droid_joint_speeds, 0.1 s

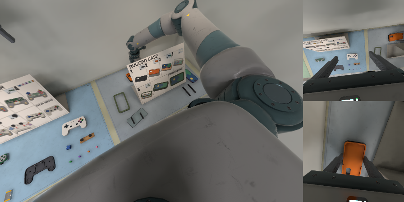R joints 88 28 -124 72 -81 55 -52, 698 -256 26, 1 0 -100, -100 -6 -1, 80. L joints 101 34 -72 72 91 -115 40, 697 283 469, 0 0 -100, 0 -100 0, 128. Torso joints 794. Base. Head -32 63. Camera 111 -33 696, 38 -24 -89, -52 -85 0

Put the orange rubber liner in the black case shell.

[-0.03, -0.03, 0.01, -0.04, 0.00, 0.00, -0.01, 0.42, 0.00, 0.00, 0.00, 0.00, 0.00, 0.00, 0.00, 0.00, 0.000, 0.000, 0.000, 0.00, 0.00, 0.00]
